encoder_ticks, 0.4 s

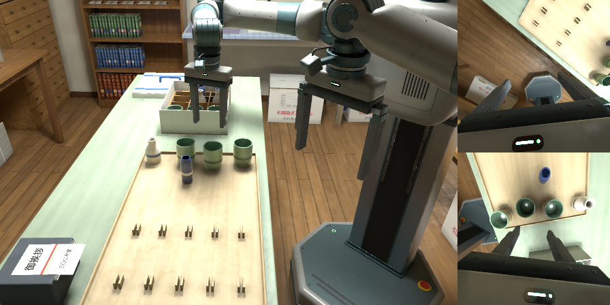R joints 90 73 -87 125 -89 92 26, 463 -394 130, 0 0 -100, 45 -89 0, 74. L joints 95 24 -74 105 -81 106 -97, 550 67 257, 0 0 -100, 0 -100 0, 128. Torso joints 661. Base. Camera 1094 366 632, -58 -62 -53, -73 68 0
3072,2877,1055,3474,1037,3096,2344,74,3124,2317,1209,3237,1124,3259,941,128,661,0,0,2048

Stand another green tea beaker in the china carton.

3072,2776,1031,3440,1022,3073,2410,74,3128,2317,1208,3238,1127,3258,943,128,659,0,0,2048
